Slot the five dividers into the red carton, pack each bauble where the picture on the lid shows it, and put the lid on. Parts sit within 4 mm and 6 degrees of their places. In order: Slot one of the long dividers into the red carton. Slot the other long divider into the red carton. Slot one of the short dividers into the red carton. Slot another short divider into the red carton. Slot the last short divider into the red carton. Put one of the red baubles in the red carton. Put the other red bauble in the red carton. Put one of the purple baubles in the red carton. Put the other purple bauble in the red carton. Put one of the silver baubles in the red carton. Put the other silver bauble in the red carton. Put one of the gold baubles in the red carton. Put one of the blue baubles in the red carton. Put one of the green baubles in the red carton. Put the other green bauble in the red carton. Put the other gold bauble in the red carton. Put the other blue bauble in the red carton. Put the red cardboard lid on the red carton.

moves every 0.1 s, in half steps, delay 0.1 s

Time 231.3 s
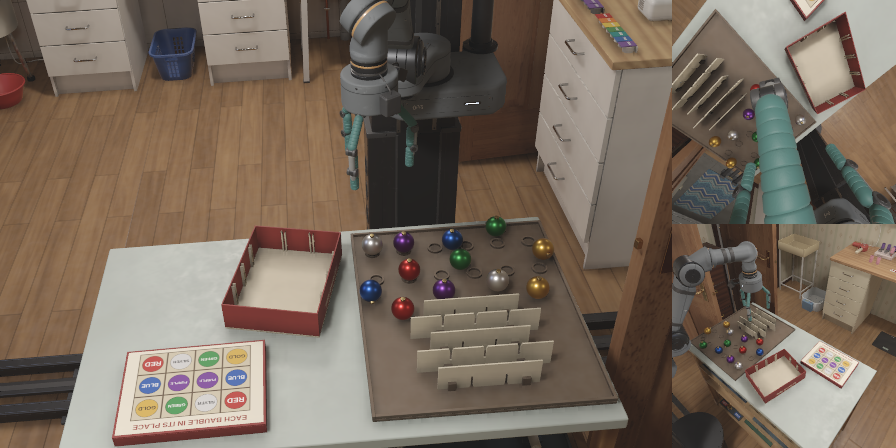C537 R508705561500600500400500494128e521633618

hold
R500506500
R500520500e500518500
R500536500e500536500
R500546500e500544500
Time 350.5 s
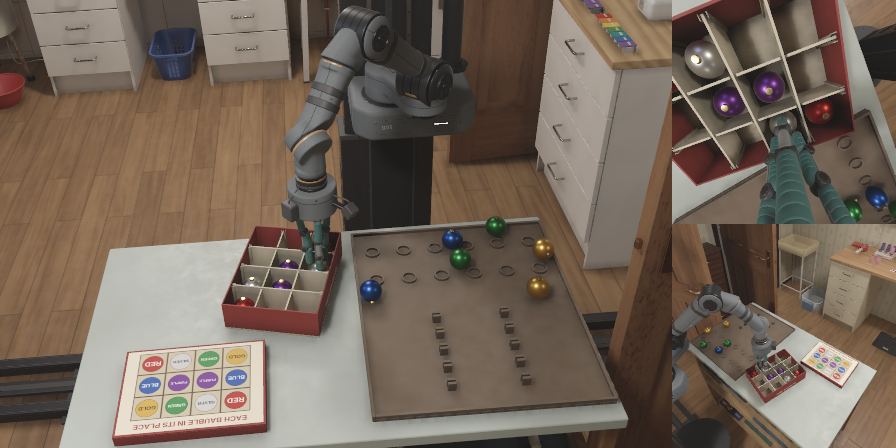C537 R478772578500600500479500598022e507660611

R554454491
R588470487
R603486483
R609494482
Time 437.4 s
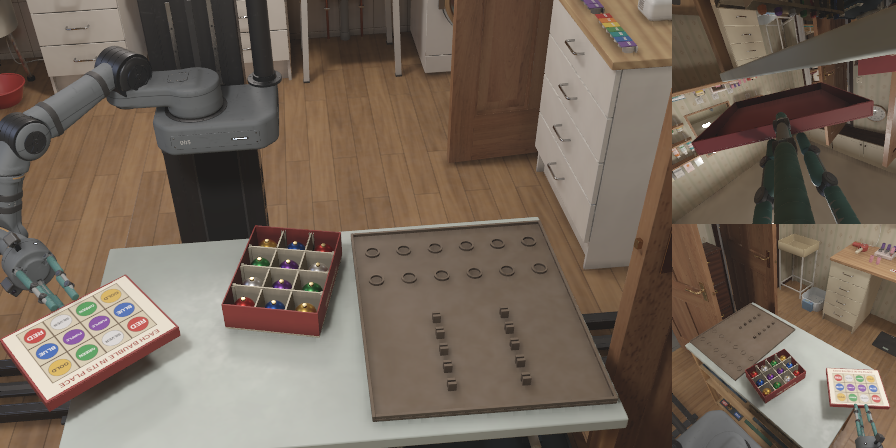C537 R351765544565502424565550557037e322710623

R591462536500476500500
R601486539499474502500
R604500542500474500500e533486470
R604502544500474500500
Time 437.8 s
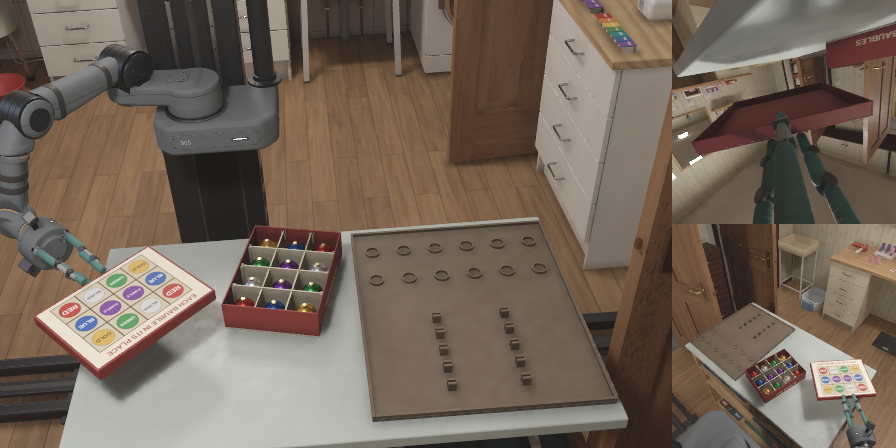C537 R368758551575503434556551566037e327703621

R606502543500474500500
R606502543500474503500
R603500543500474503500
R600500543502474501500
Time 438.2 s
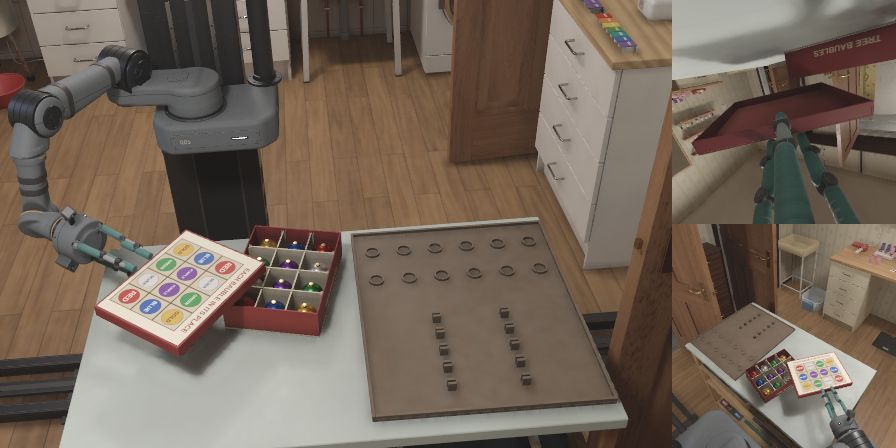C537 R390758560586505449542551575037e336699615

R599500542502476501500
R595502540502476501500
R588502537500478500500e555498481
R580500533500480500500e554496486
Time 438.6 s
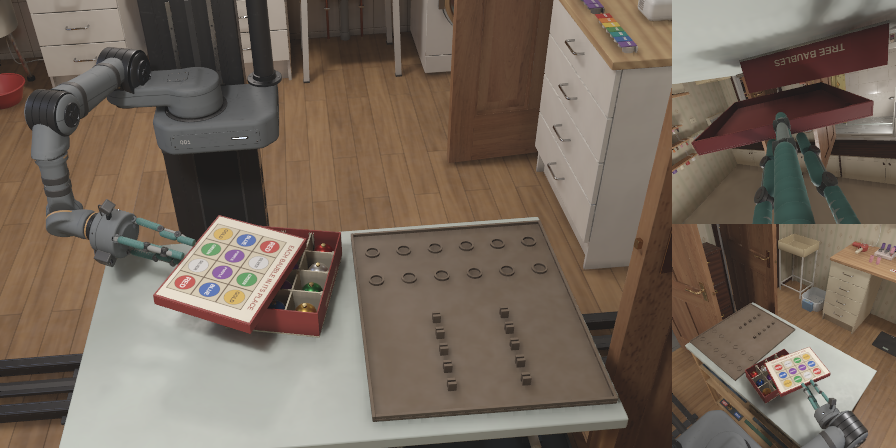C537 R412759569593508465527551582037e347696609

R568498529500484500500e547496488
R561500526502486501500
R550500523502488501500
R539500517500490500500
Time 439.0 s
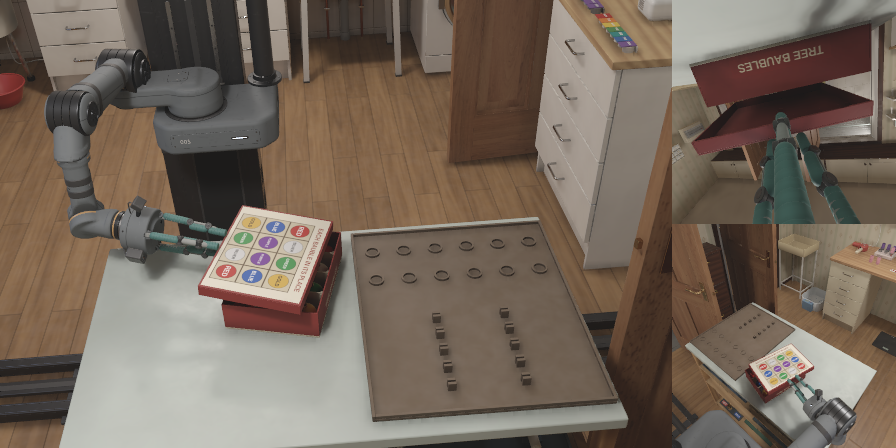C537 R429759576597509478514550585037e360695605

R521500509
R508500503500498497500
hold
hold
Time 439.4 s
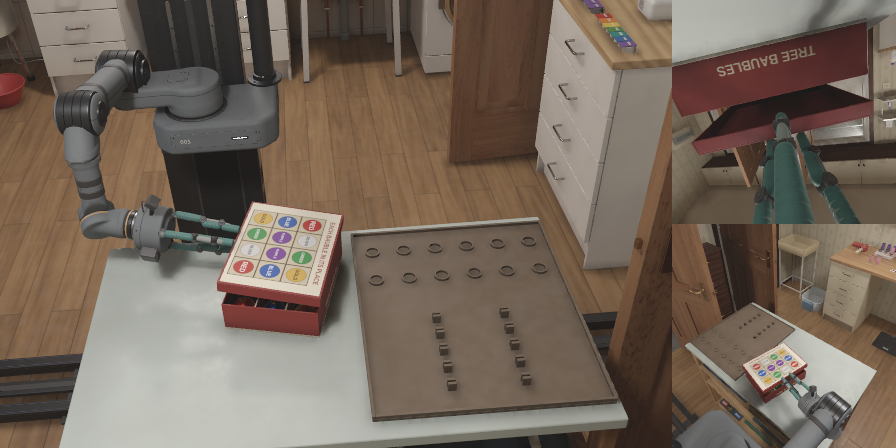C537 R433759577598509481512550586037e362695605

hold
R500504500
R500508500497500500500
R501512498
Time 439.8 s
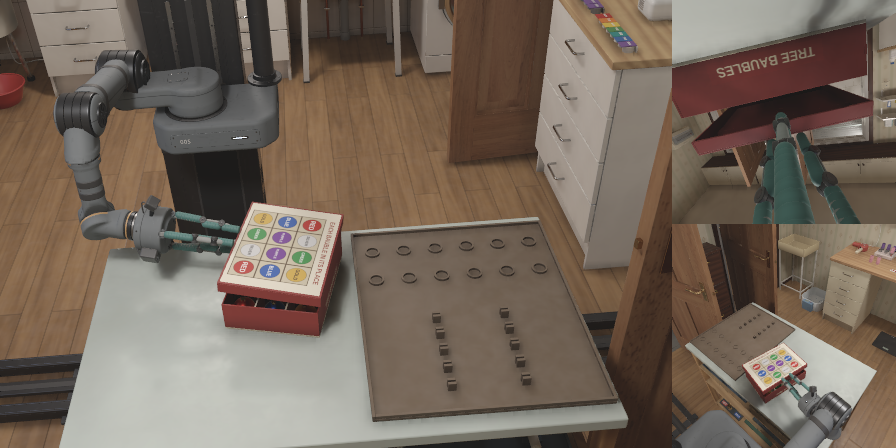C537 R433759577598509481512550586037e362696604

R501512498
R500512500
R499510502500502500500
R500510500
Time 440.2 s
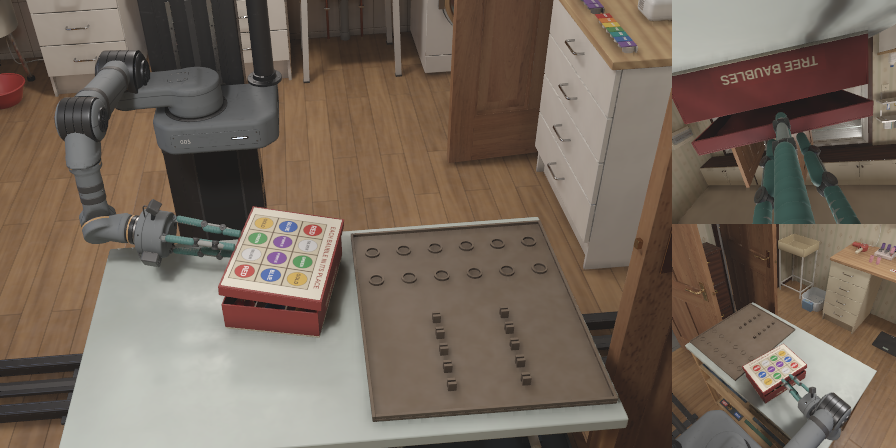C537 R433762577598509481511551585037e362698604

R500510500
R498508499
R496506499500500500500
R494506498502500501500
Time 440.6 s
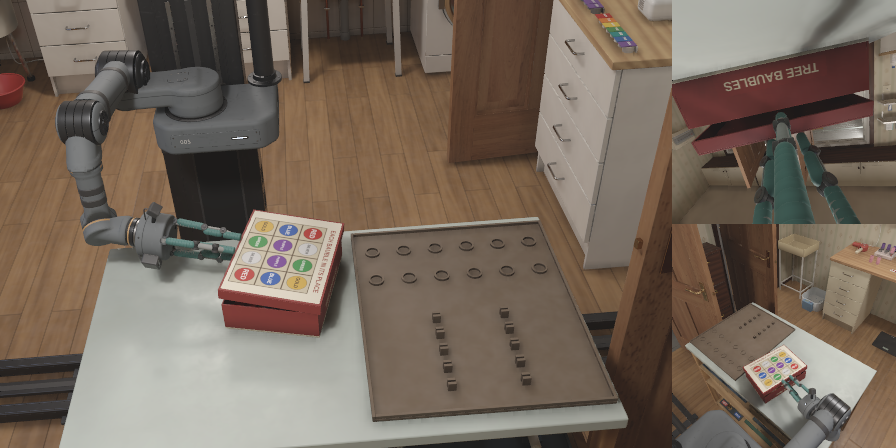C537 R433764577598510481512551585037e362700603

R497506498503500500500
R498508499
R500510500501500498500
R499510502500500497500
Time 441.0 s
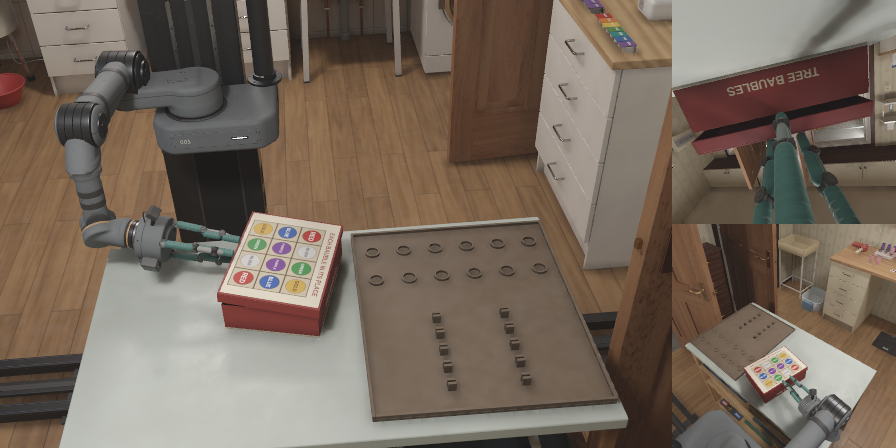C537 R432766577598510481512550586037e362701603

R499510502
R499512502500500497500
R500512500500500497500
R500510500500500497500
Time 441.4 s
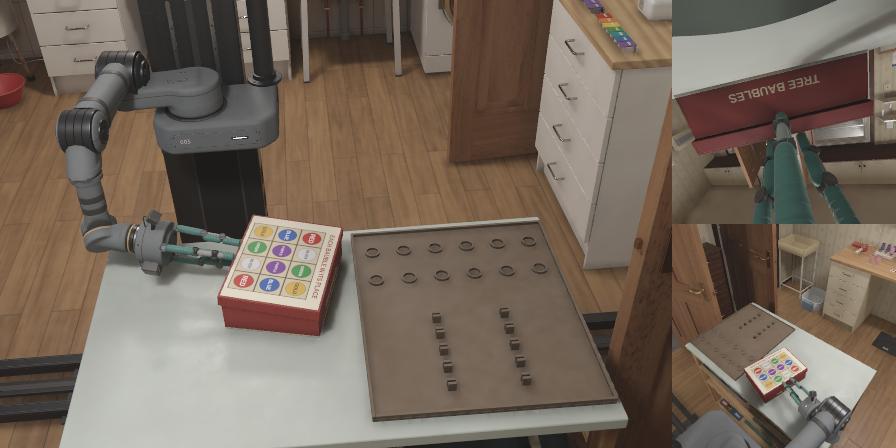C537 R432768577598508481513550586037e361704602

R498510499498500496500
R499510502499500494500
R499510502499500494500
R498510499
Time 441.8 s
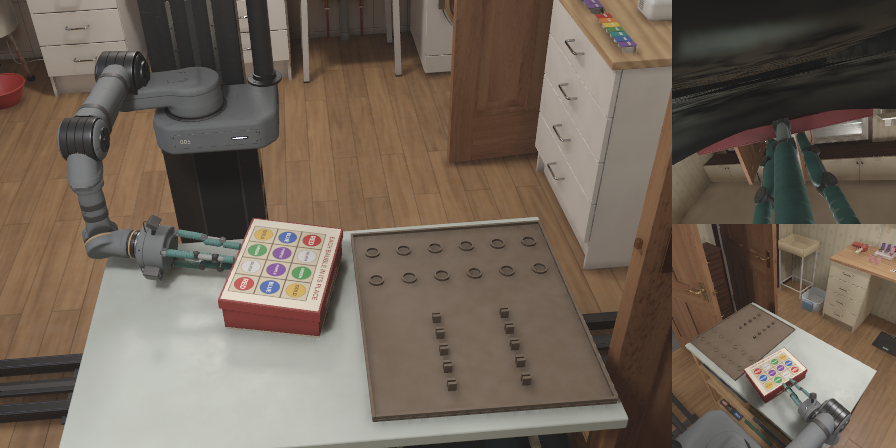C537 R432771577598505481514550586037e361708602

R498510499499500494500
R500510500499500494500
R499510502499500494500
R499510502499500494500
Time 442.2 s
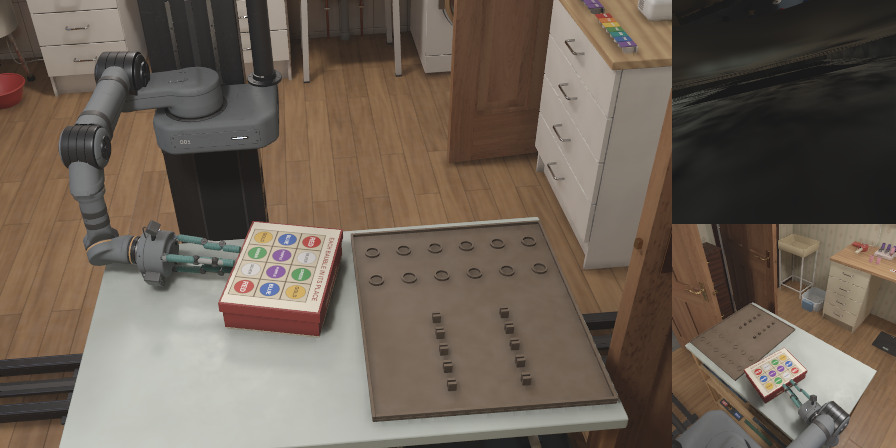C537 R432773577598502481515550585037e361713602

hold
hold
hold
R500500500500500500513
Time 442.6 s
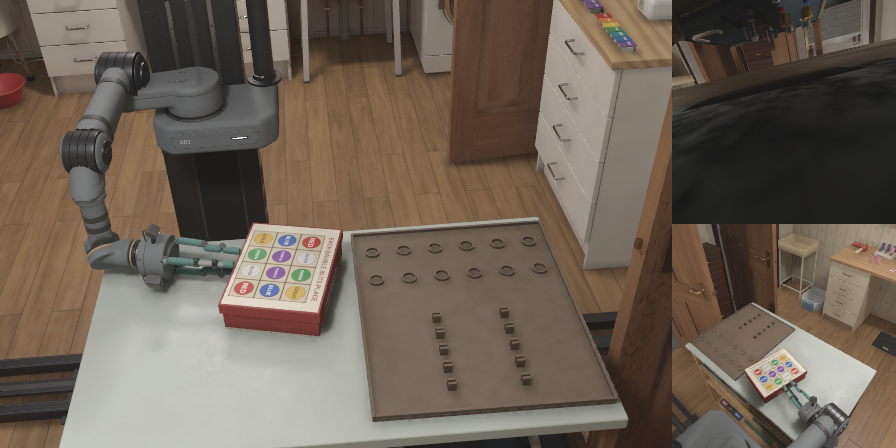C537 R432774577598500481516550585037e361716602

R500500500
hold
hold
hold
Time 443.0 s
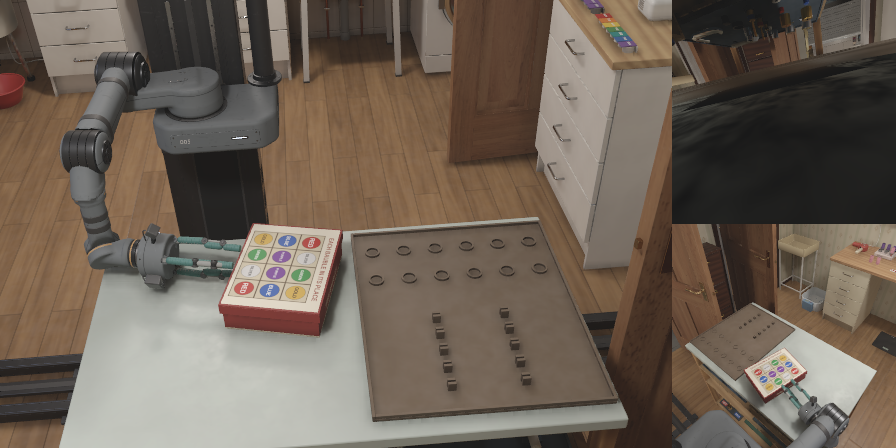C537 R432774577598500481516550585050e361716602

R486500502
R471498505
R457484507
R453468509
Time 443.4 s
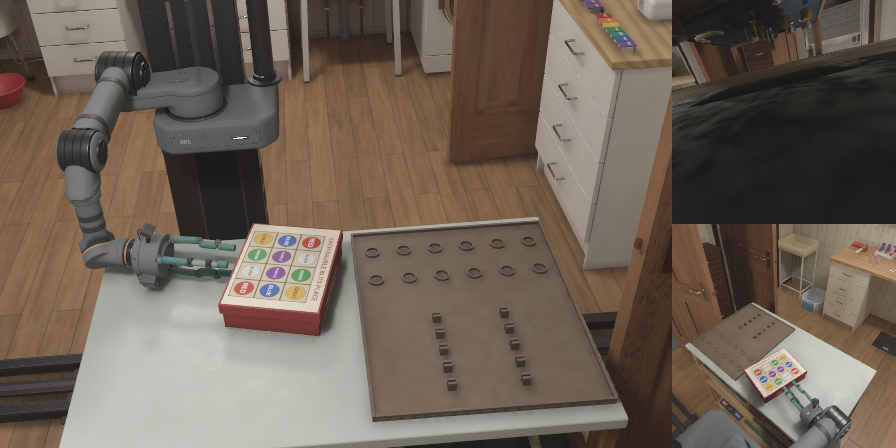C537 R428774578598500481516550585050e358716602

R457454507
R468446506
R476448505
R479458504e486464522
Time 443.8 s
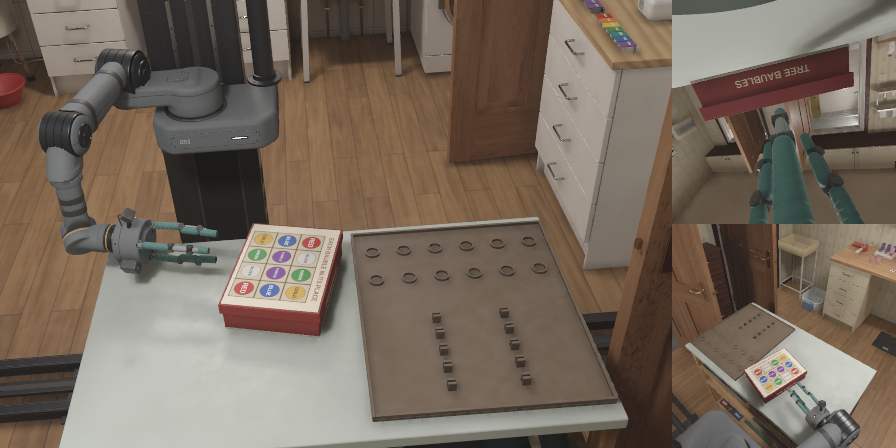C537 R419763579598501480516550585050e351707606

R488474503
hold
hold
hold
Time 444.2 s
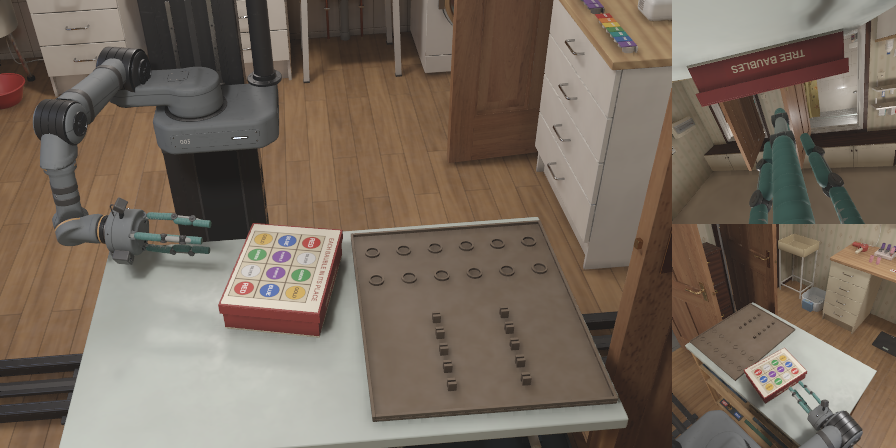C537 R417759580598501481516550585050e349702609

hold
hold
hold
hold
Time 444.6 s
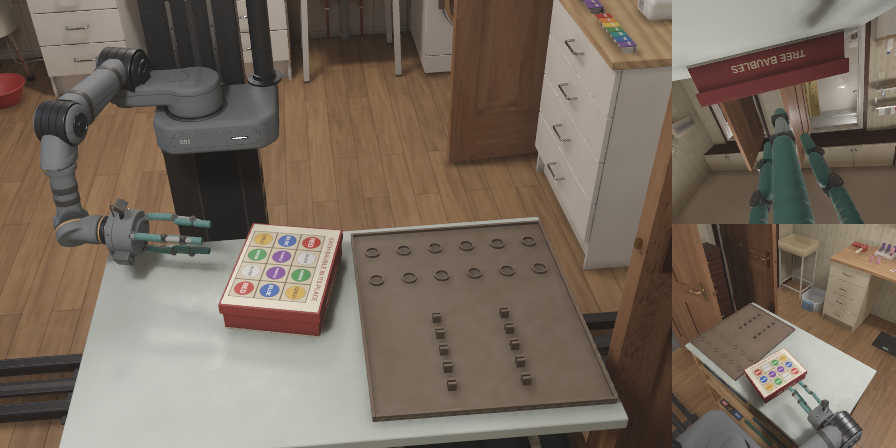C537 R417759580598500481516550585050e349702609

hold
hold
hold
hold
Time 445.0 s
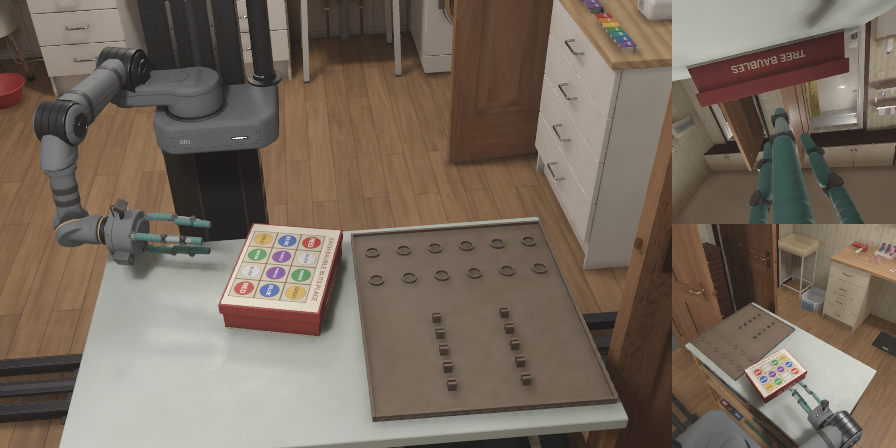C537 R417759580598500481516550585050e349702609

hold
hold
hold
hold
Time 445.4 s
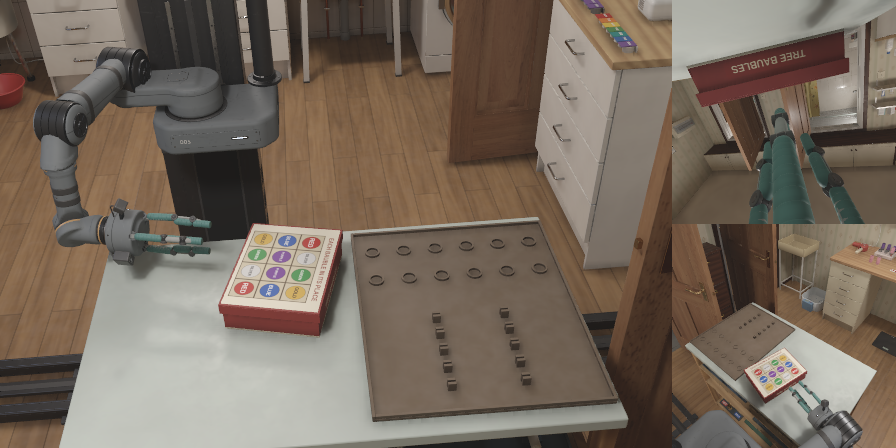C537 R417759580598500481516550585050e349702609

done
